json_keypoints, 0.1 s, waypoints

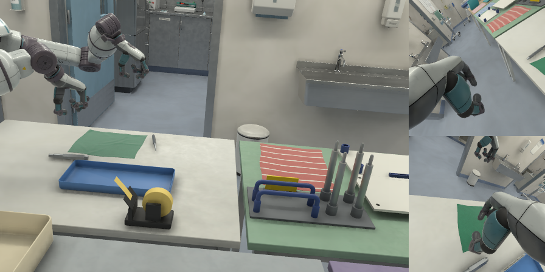R 712 -251 952, 0 1 -100, 52 85 0, 22, tips 24 28 133, 25 86 135, 9 54 93. L 821 152 996, -1 0 -100, -99 -16 1, 14, tips 24 -32 133, 27 -78 134, 8 -54 92. Base. Camera 1314 -1518 1459, -8 92 -39, 99 12 8
{"right": {"points": [712.4, -251.8, 1071.8, 701.4, -268.8, 951.7, 723.1, -233.1, 951.9], "thumb": [23.9, 28.0, 133.2], "index": [25.2, 86.1, 135.2], "middle": [8.7, 54.1, 92.9]}, "left": {"points": [822.4, 151.6, 1115.5, 804.7, 148.8, 995.7, 838.0, 154.4, 995.4], "thumb": [24.2, -32.0, 132.9], "index": [26.6, -78.1, 133.6], "middle": [8.5, -54.5, 91.8]}, "base": [0.0, 0.0, 0.000]}

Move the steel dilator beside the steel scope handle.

{"right": {"points": [718.2, -272.7, 1061.1, 710.6, -288.7, 941.0, 725.3, -255.3, 941.2], "thumb": [24.4, 31.3, 132.7], "index": [25.7, 84.0, 134.2], "middle": [8.7, 54.1, 91.3]}, "left": {"points": [849.0, 106.8, 1099.0, 832.3, 103.1, 979.0, 866.3, 109.5, 979.0], "thumb": [24.1, -33.7, 133.6], "index": [25.6, -81.7, 135.1], "middle": [8.4, -54.4, 92.7]}, "base": [0.2, -0.4, 0.000]}
